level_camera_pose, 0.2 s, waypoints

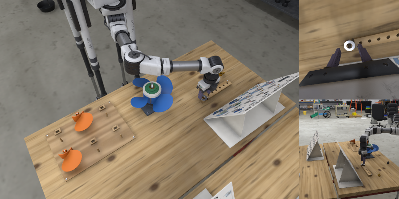R 286 897 659, 0 100 1, 82 0 57, 53. Base. Camera 952, -1 82 57, 100 1 0
R571724415500600501582500557053 B500500500

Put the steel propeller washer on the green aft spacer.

R572725415501600500582499558053
